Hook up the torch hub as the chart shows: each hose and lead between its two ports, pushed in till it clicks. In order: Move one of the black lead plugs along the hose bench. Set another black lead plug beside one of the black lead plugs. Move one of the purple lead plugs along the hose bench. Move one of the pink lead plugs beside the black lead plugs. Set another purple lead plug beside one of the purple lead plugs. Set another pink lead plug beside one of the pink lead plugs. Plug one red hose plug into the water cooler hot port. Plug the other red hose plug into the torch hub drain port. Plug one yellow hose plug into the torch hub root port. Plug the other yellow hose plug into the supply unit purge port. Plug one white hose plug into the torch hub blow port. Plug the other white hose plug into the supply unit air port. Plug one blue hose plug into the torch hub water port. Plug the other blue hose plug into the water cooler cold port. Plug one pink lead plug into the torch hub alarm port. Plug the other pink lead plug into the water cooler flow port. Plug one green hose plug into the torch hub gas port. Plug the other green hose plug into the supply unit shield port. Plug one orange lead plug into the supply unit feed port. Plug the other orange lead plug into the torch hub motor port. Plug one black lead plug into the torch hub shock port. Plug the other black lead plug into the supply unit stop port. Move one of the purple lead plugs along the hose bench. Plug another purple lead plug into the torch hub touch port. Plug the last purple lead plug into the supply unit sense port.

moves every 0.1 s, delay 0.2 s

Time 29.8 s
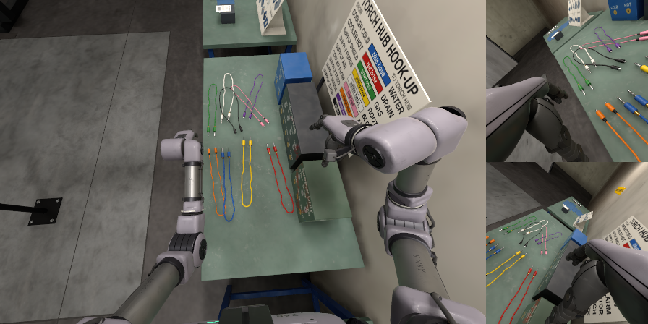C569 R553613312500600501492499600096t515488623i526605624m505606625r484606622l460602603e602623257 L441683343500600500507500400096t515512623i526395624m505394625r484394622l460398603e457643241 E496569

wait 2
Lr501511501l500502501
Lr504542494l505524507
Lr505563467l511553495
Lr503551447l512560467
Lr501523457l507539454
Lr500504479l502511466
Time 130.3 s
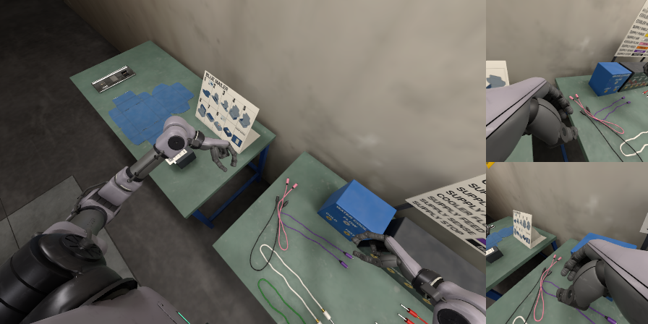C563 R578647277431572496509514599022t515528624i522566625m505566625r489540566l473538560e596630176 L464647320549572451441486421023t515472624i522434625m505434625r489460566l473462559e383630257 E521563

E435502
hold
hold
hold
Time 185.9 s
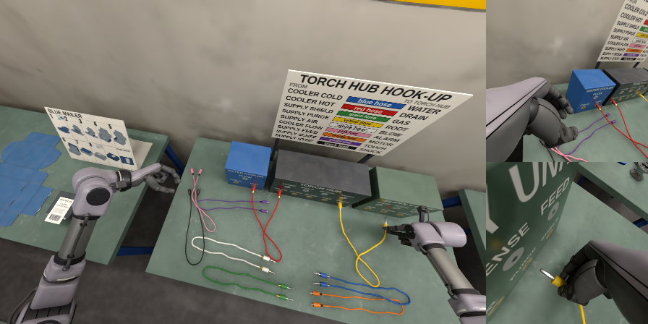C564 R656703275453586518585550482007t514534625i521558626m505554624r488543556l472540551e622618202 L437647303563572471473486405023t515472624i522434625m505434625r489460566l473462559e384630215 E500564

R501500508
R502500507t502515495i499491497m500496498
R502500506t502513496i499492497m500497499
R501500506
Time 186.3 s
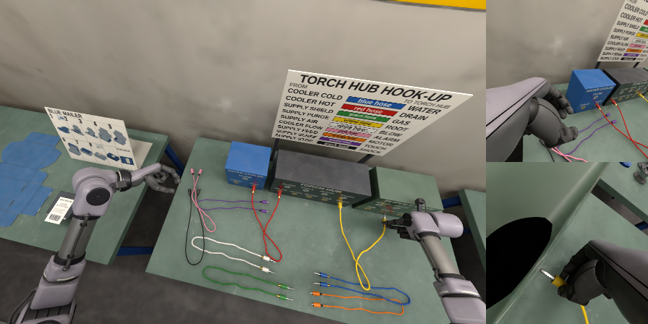C564 R657703279453586517585550482007t514534625i521558626m505554624r488543556l472540551e620621206 L437647303563572471473486405023t515472624i522434625m505434625r489460566l473462559e384630215 E500564

R501500503
hold
hold
hold
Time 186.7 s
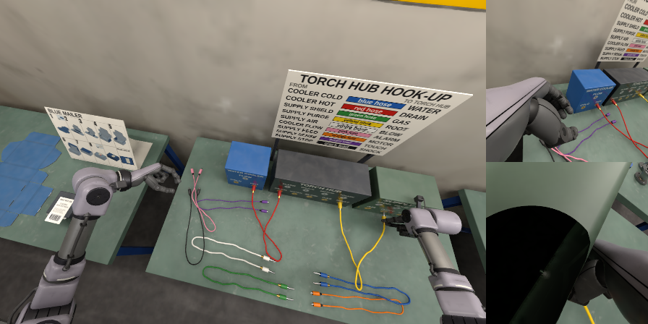C564 R657703281453587517585550482007t514534625i521558626m505554625r488543556l472540551e619622208 L437647303563572471473486405023t515472624i522434625m505434625r489460566l473462559e384630215 E500564

R501498505503500499500t503517494i499490496m500494497r500500501l500500501
R501497509505500499500t504528489i499484494m500489495
R502496512505500499500t506539481i498478491m500484491
R503495516504500499500
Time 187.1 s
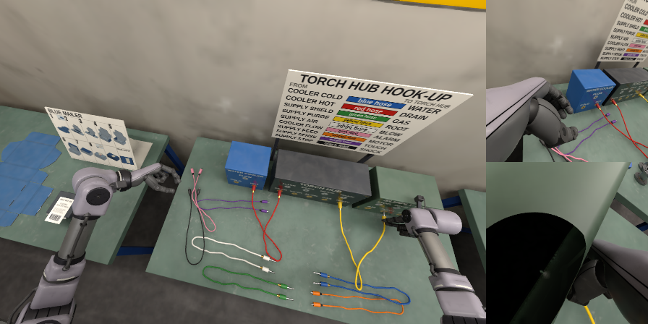C564 R658703281453587519585550483007t513534625i521558626m505554625r488543556l472540551e619622207 L437647303563572471473486405023t515472624i522434625m505434625r489460566l473462559e384630215 E500564

R503495520t506533484i498481492m500486492
R503495524t506529488i499483493m500488494
R504494527t505524491i499486495m500490495r500499501l500500501
R504494529t504519494i499489496m500493497r500499502l500499501
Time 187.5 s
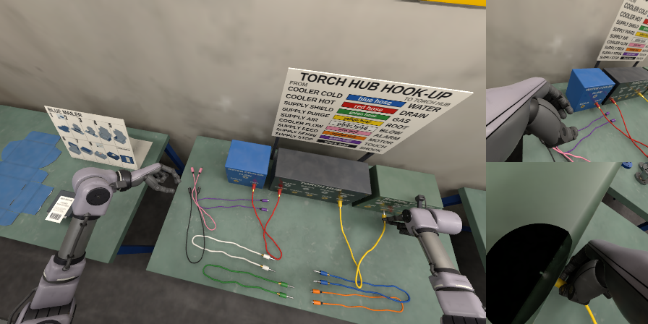C564 R658703282453586519585550483005t512535624i521556626m505554625r488543556l472540552e619622210 L437647303563572471473485405023t515472624i522434625m505434625r489460566l473462559e384629216 E500564

R503494530506500499500t504514496i499492497m500496498r500499503l500499502
R503493530
Rt504517495m500496498r500499502l500499502
Rt504519494i499492497
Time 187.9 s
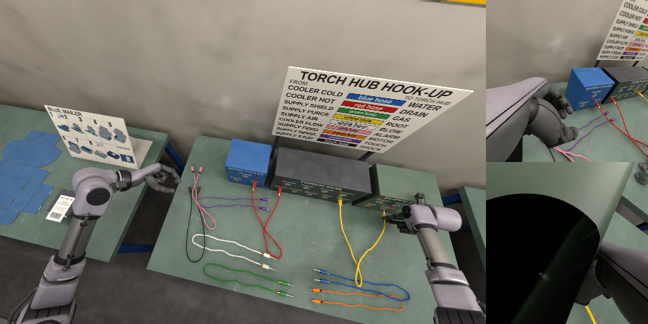C564 R658704282453586518585550482006t512532625i521555626m505552624r488542559l473539553e618623212 L437648302563572471473485405023t515472624i522434625m505434625r489460566l473462559e384629216 E500564

R502493527
R498495510503500499500t504521494i499491497m500495498
R495497491500500500500t504522493m500494497r500501499
R494499484499500500500t504522493i499488496l500501499
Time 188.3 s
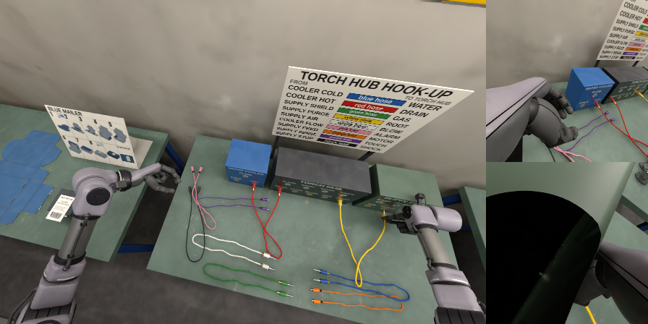C564 R658703281453586518585550483006t512533625i521556626m505553625r489541560l473538555e619622210 L437647303563572471473485405023t515472624i522434625m505434625r489460566l473462559e384629216 E500564

R495502479t503515495i499490496m500494497r500501498
R493503478501501500500t501503499i500496498m500500501r500500499
R494501481503502500500i500497499r500500501
R497499486504502500500t501504499m500499500l500500501
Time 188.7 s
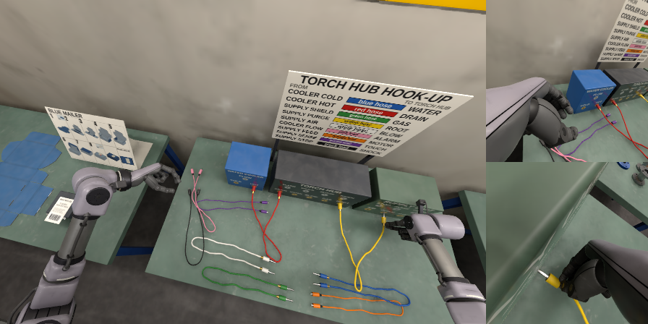C564 R656703275453587517585549482000t515543623i521552625m505550623r488542559l473539554e623616200 L437647303563572471473486405023t515472624i522434625m505434625r489460566l473462559e384630215 E500564

R501500505499499500500t501505499i500496499m500498499r500500501l500499500 B500500500
Rt501507498i500495498m500497498r500500499l500500499
Rt501508497i500494498
R501500498t502509497i499493498m500496498r500500498
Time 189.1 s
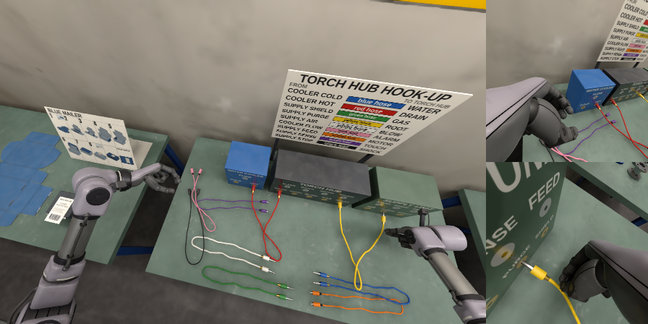C564 R656703273454587519585549482000t515543623i521552625m505551624r488542560l473539554e624615199 L437647303563572471473486405023t515472624i522434625m505434625r489460566l473462559e384630215 E500564

Rt502510496i499493497m500496498l500501499
hold
Rt501502499i500500499m500502500r500500502l500499502
Rt500491501i501508500m500511501r500499506l500499504
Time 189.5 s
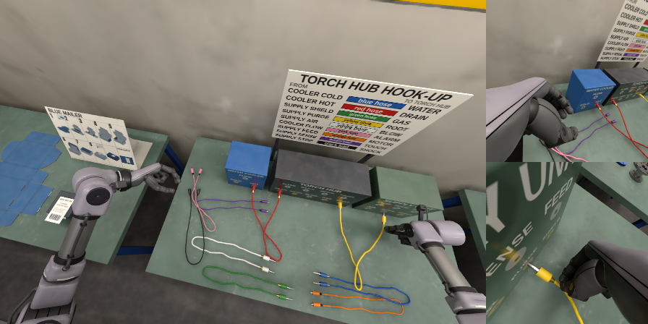C564 R656703273454587519585549482000t515544623i521552625m505550624r488542558l472540552e624615199 L437647303563572471473486405023t515472624i522434625m505434625r489460566l473462559e384630215 E500564

Rt500485502i501510500m500515502r500498507l500499505
Ri501511500r500499505l500499505
Rr500500503
Rm500502500
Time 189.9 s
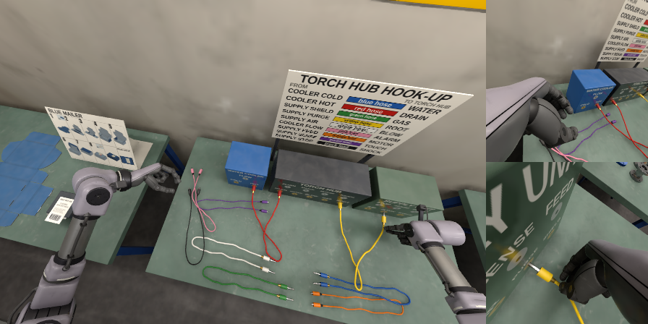C564 R656703273454587518585549482012t515534624i522560625m505562625r489540564l473539557e624615199 L437647303563572471473486405023t515472624i522434625m505434625r489460566l473462559e384630215 E500564

Rr500500501
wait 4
R501499500
R503497502
R504495506
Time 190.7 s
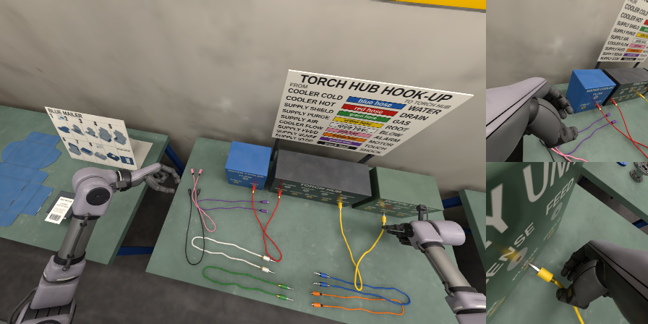C564 R656703273454587519585549482022t515528625i522565625m505566626r489540566l473538559e624615199 L437647303563572471473486405023t515472624i522434625m505434625r489460566l473462559e384630215 E500564

R504497510
R503500511503501499500
R502502509509504498500
R500503505512506498500
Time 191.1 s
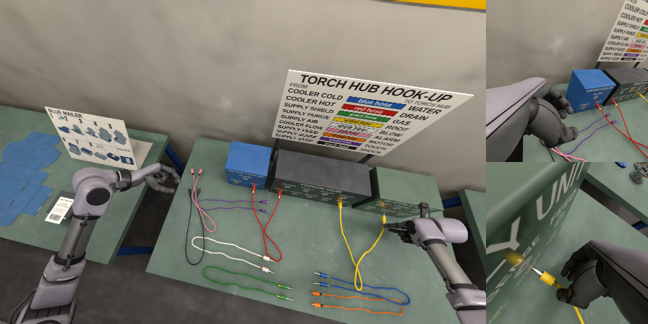C564 R657702277454587520585549483022t515528625i522565625m505566626r489540566l473538559e623617201 L437647303563572471473486405023t515472624i522434625m505434625r489460566l473462559e384630215 E500564

R498505504510505499500
R498505506506503499500
R498505505
R498504503
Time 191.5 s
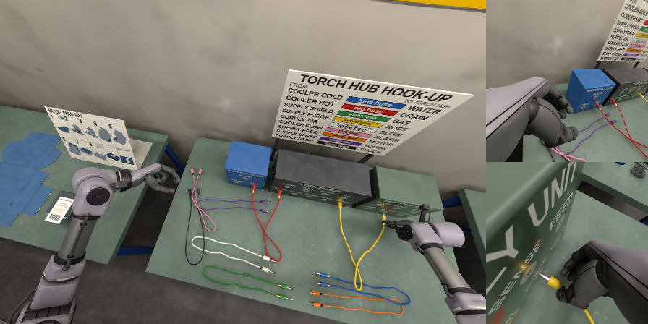C564 R657703279457584534585550484022t515528625i522565625m505566626r489540566l473538559e622617198 L437647303563572471473486405023t515472624i522434625m505434625r489460566l473462559e384630215 E500564

hold
hold
hold
Rt500504500i500499501m500497500
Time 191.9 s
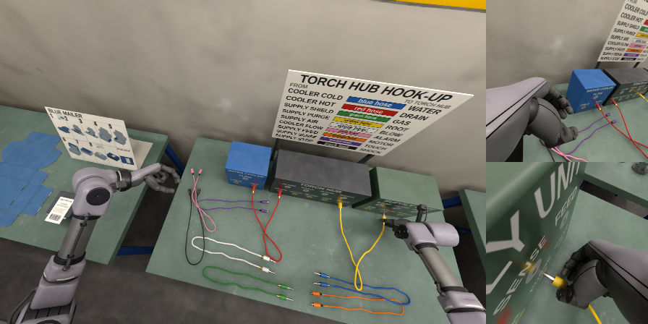C564 R657704280458584535585549483022t515528625i522565625m505566626r489540566l473538559e621619199 L437647303563572471473486405023t515472624i522434625m505434625r489460566l473462559e384630215 E500564

Rt500507500i500496501m500494500
Ri500495500
Rt500501499i499493499m500494499
Ri499493500m500494500
Rm500495500
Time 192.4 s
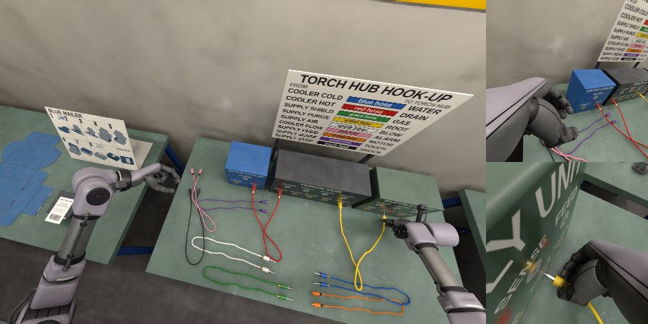C564 R657704280458584535585550484013t514532625i522560625m505559625r489540566l473538559e621618199 L437647303563572471473486405023t515472624i522434625m505434625r489460566l473462559e384630215 E500564

Ri500501500m500495500
Rt501512497i500494497m500496497r500500499
Rt503526491i499487495m500491494r500500497l500500498
R500500500t504533486i499483493m500487492
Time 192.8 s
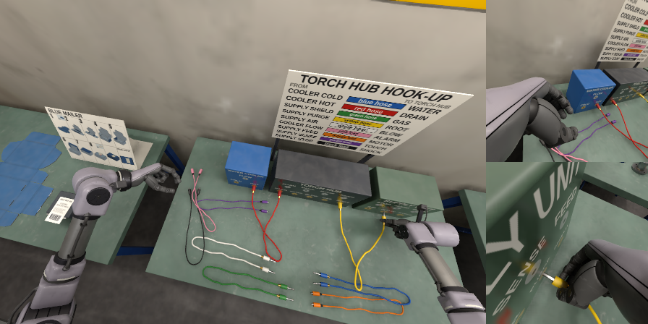C564 R657704280458584535585549483012t515530625i521558626m505555626r489540566l473538559e621619199 L437647303563572471473486405023t515472624i522434625m505434625r489460566l473462559e384630215 E500564

Rt503527489i499485494m500489494r500500497l500500497
R501500500499499500500t504528489i499484494m500488494r500500497
R501498500496499501500t504529488l500500498
R501497501494499502500i499483493m500487493r500500497l500500498
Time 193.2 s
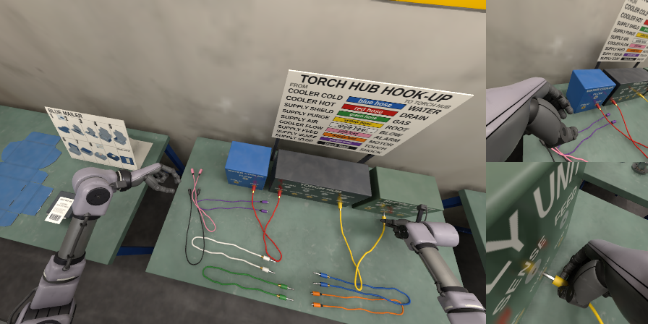C564 R657704280458584535585550484008t515533624i521557626m505555625r489540563l473538557e621619199 L437647303563572471473486405023t515472624i522434625m505434625r489460566l473462559e384630215 E500564

R502497502493498501500t504531487i499482493m500486493l500500498
R501497502493498501500m500485492r500501497l500501498
R501498502495499501500t504532486i498481492r500501497l500501498
R501499502t505533486i498480492m500484492l500501498
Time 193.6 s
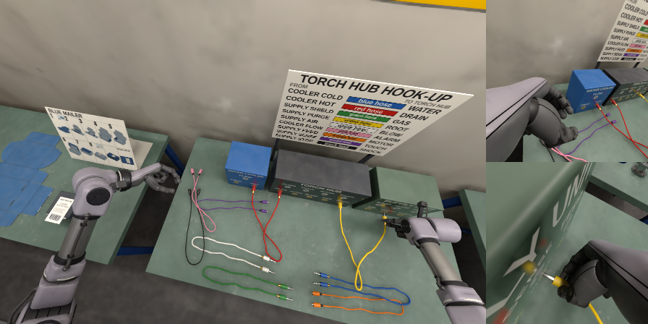C564 R657703281456586526585550481008t514533624i521557626m505555625r489541559l473538554e621620203 L437647303563572471473486405023t515472624i522434625m505434625r489460566l473462559e384630215 E500564

Rt505535484i498479491m500483491r500501498l500501498
Rt505536483
Rt505537482i498478490m500482490r500502499l500501499
R500500501t506538482
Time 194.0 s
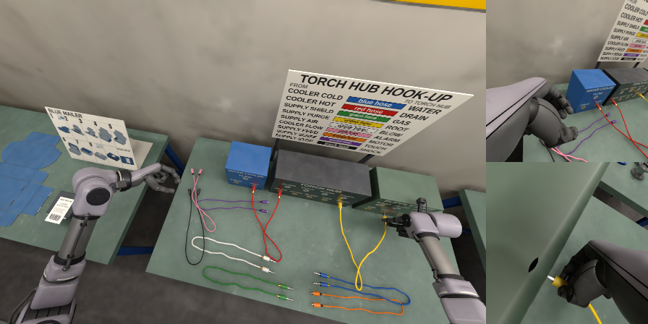C564 R657703281455586524584550480008t514533624i521557626m505555625r488542556l472539551e620621205 L437647303563572471473486405023t515472624i522434625m505434625r489460566l473462559e384630215 E500564

R500500502t506539481m500481489
R501498505501500500500i498477490
R501497508502499500500
R502497511503499499500
R502497513
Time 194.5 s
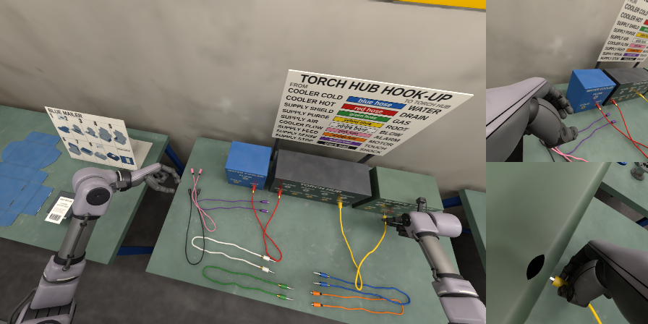C564 R658703282455586525585550481007t514533624i521557626m505554625r488543555l472540551e620621206 L437647303563572471473486405023t515472624i522434625m505434625r489460566l473462559e384630215 E500564

R501497513
R502497516502500500500
R502497518
R502497516
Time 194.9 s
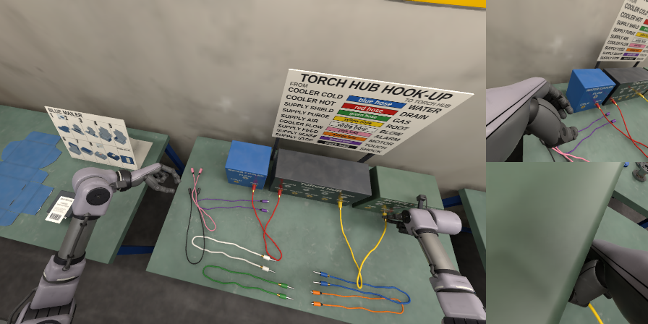C564 R658702285455586525585550481007t514533624i521557627m505554625r488543555l472540551e619622209 L437647303563572471473486405023t515472624i522434625m505434625r489460566l473462559e384630215 E500564

hold
hold
R500499505501500500500m500481489 L498504496
R500501501499500500500t505534485i498481492m500485492r500499502l500500501 L496511487
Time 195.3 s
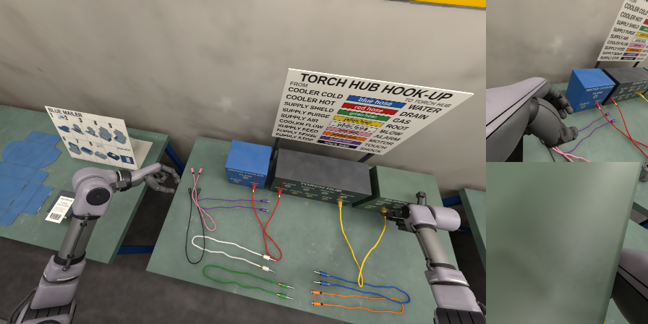C564 R659703286455586525585550481007t513533624i521556626m505554625r488543555l472540551e618623211 L437647303563572471473486405023t515472624i522434625m505434625r489460566l473462559e384630216 E500564

R500501500t503517494i500495497m500497496r500498506l500499504 L492519475501496503500
Rt502499500i501506499m500508500r500499507 L490524466503491506500
R500500500t501495500i501509499m500511500r500497507l501498506 L490526462503488508500
R501498497t501494500i501509499m500511501r500499505l500498505 L491526462504487509500
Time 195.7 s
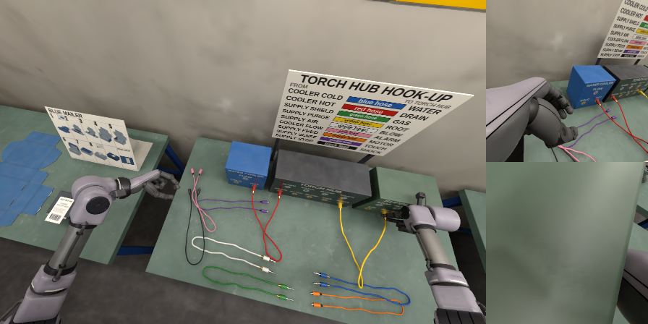C564 R658703286455586524584550480010t514533624i521559626m505556624r488542561l473539554e618623210 L433655293562575477480486403023t515472624i522434625m505434625r489460566l473462559e375620202 E500564

R499493483t501495500i501506500 L493524464504486510500
R495489467t500498500i500501500m500502500r500500502 L493523464503486511500
R491489456t500501500m500499500 L494522466502486511500
R487491455499500501500t500501500 L494520471502487510500
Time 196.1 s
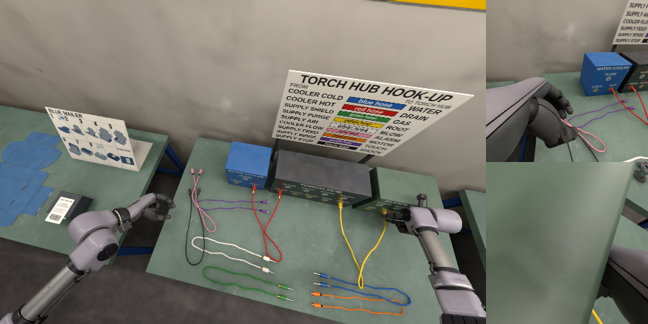C564 R658700279456586524585549480025t515527624i522567625m505567625r489540566l473537559e624616201 L429665278553584492501490400023t515472624i522434625m505434625r489460566l473462559e373611182 E500564

R475492470499498505500 L493520472502487511500
R460491490498495510500 L493523468501485512500
R453488509498493511500 L493524467501485513500
R455484518498491510500 L492524468500486512500
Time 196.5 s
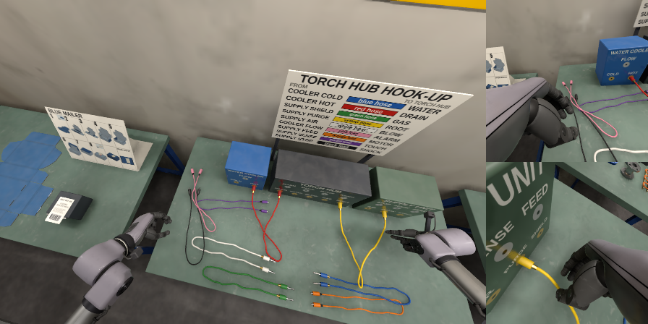C564 R647697267450584522582554482023t515528624i522566625m505566625r489540566l473537559e634594194 L426674266540592504522495403023t515472624i522434625m505434625r489460566l473462559e394620160 E500564

R456479523499489509500 L492525466499486512500
R458476525500488509500 L492526464499486512500
R463475524502488508500 L493525466498488510500
R463474524503487508500 L492525468498490509500
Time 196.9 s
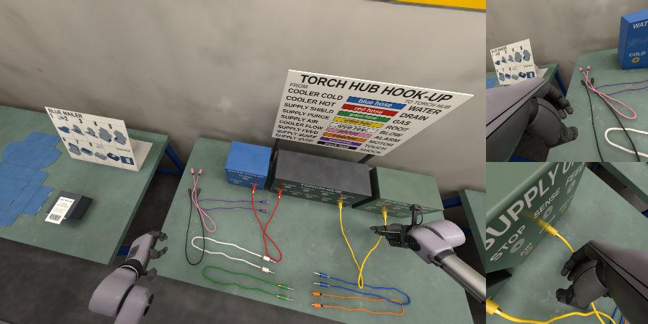C564 R628688275437577512577564493023t515528624i522566625m505566625r489540566l473537559e635593198 L422684252522597510542500409023t515472624i522434625m505434625r489460566l473462559e424622144 E500564

R464473523503486507500 L493520475499493507500
R466472521504486506500 L496514482500496504500
R467471520505485506500 L498508490500498502500
R469471519506484506500 L499503496
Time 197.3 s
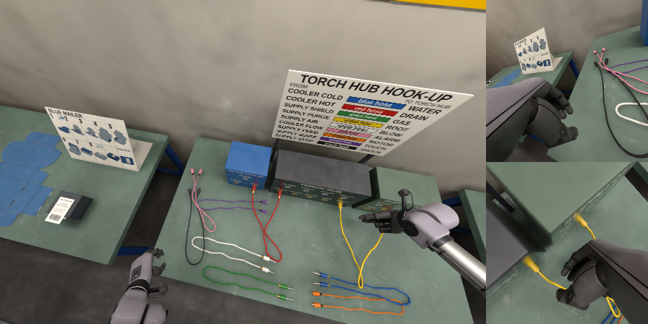C564 R615678283430571504571570508023t515528624i522566625m505566625r489540566l473537559e635594202 L419692242511599510551503414023t515472624i522434625m505434625r489460566l473462559e435618139 E500564

R469471518507484506500
R470473516508484505500 L499500500
R471473514508483505500
R473475512509483505500
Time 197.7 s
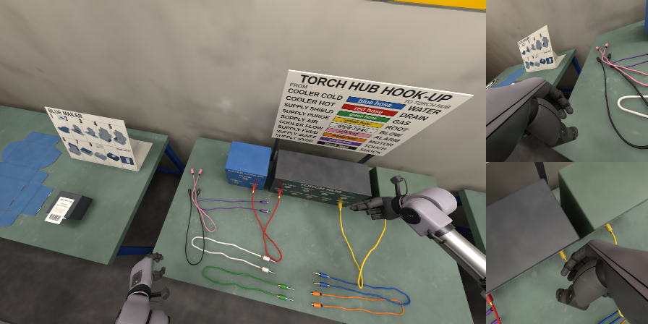C564 R599664291425565492560573533023t515528624i522566625m505566625r489540566l473537559e634596205 L419694240510599510552504415023t515472624i522434625m505434625r489460566l473462559e435617138 E500564

R474476512510483505500
R474477511511482505500
R474479510512483505500
R476481508512483504500
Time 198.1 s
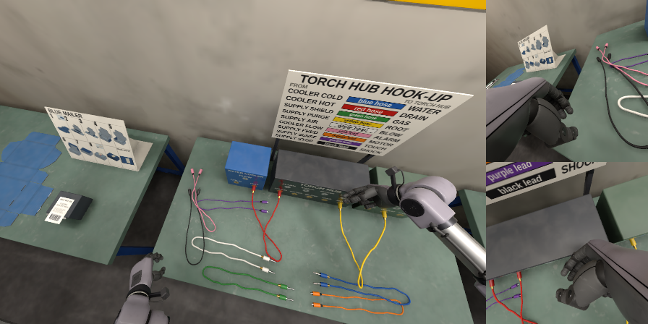C564 R588653296424562481543570557023t515528624i522566625m505566625r489540566l473537559e632601208 L419694240510599510552504414023t515472624i522434625m505434625r489460566l473462559e435617139 E500564

R478484507512484504500
R478486507512483504500
R479489506513484503500
R480491505513485503500
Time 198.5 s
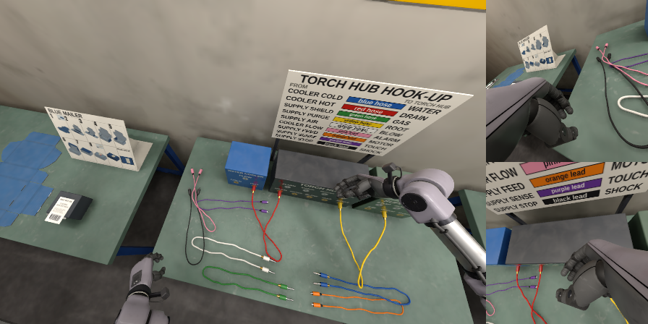C564 R578646298426562473523560577023t515528624i522566625m505566625r489540566l473537559e630606211 L419694240510599510552504414023t515472624i522434625m505434625r489460566l473462559e435617139 E500564

R481494505513486503500
R482497505512486503500
R483499504513487502500
R484501503513487502500
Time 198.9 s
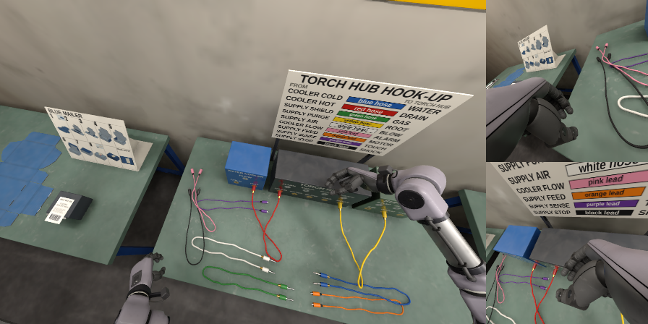C564 R571644300429564470505547588023t515528624i522566625m505566625r489540566l473537559e625614213 L419694240510599510552504414023t515472624i522434625m505434625r489460566l473462559e435617139 E500564

R484503503512488501500
R483505504512489501500
R485506503511490501500
R487506502511491501500
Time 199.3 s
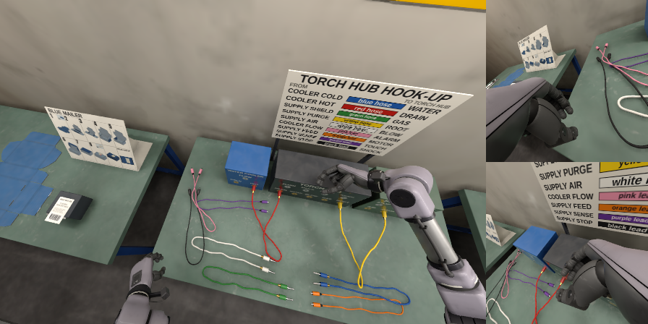C564 R563645302434569470485527595023t515528624i522566625m505566625r489540566l473537559e618623214 L419694240510599510552504414023t515472624i522434625m505434625r489460566l473462559e435617139 E500564

R489505502509493501500
R492504501506495501500
R496503501503497500500
R499501500
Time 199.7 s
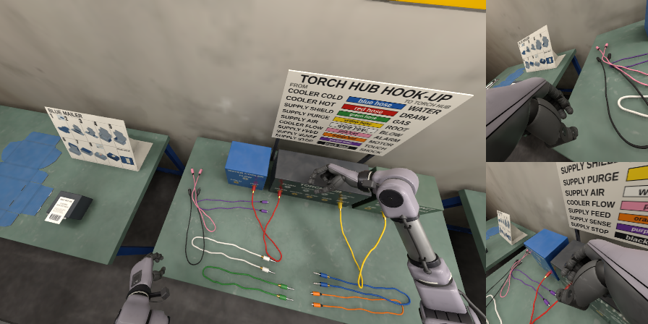C564 R559647303436572472475515596023t515528624i522566625m505566625r489540566l473537559e613628214 L419694240510599510552504414023t515472624i522434625m505434625r489460566l473462559e435617139 E500564

hold
hold
hold
B499498497
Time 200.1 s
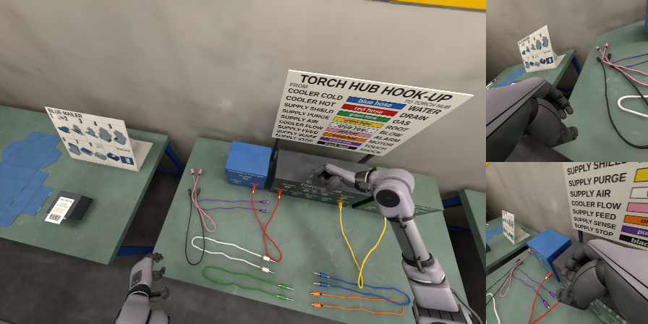C564 R559647303437572472474514595023t515528624i522566625m505566625r489540566l473537559e612629214 L419694240510599510552504414023t515472624i522434625m505434625r489460566l473462559e435617139 E500564

B497495489
B494489478
B491483466
B488478456
B486474446
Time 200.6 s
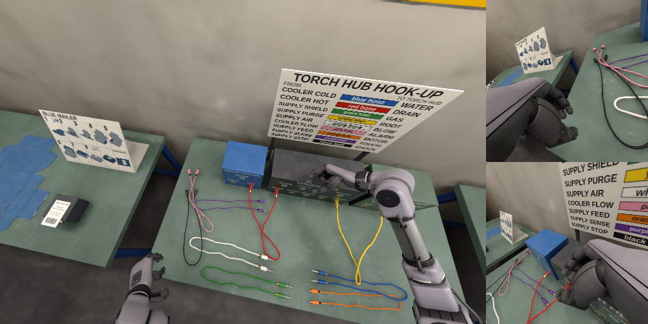C564 R558647303437572472474514595023t515528624i522566625m505566625r489540566l473537559e612629214 L419694240510599510552504414023t515472624i522434625m505434625r489460566l473462559e435617139 E500564

B483470438
B481467430
B479465426
B477463421
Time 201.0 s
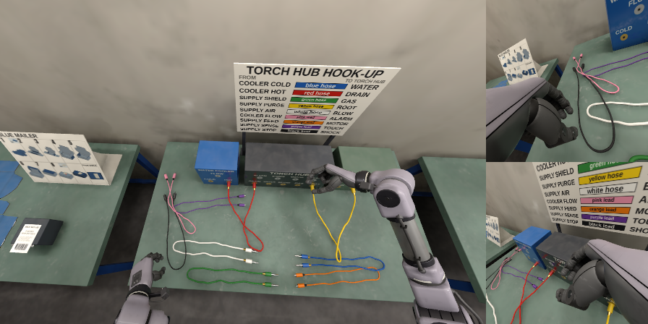C564 R559647303437572472474514595023t515528624i522566625m505566625r489540566l473537559e612629214 L419694240510599510552504414023t515472624i522434625m505434625r489460566l473462559e435617139 E500564

B477462421
B477461418
B477462420
B478464423
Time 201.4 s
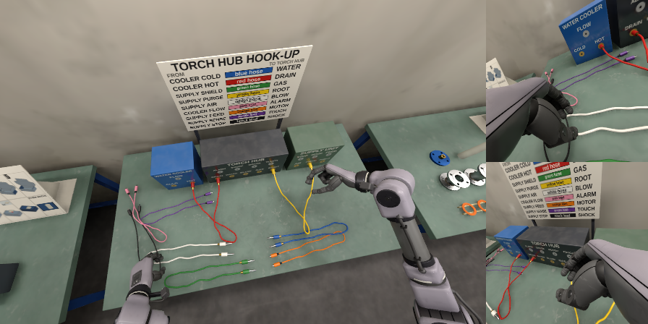C564 R559647303437572472474514595023t515528624i522566625m505566625r489540566l473537559e612629214 L419694240510599510552504414023t515472624i522434625m505434625r489460566l473462559e435617139 E500564

B479465426
B481468433
B483471440
B486476450
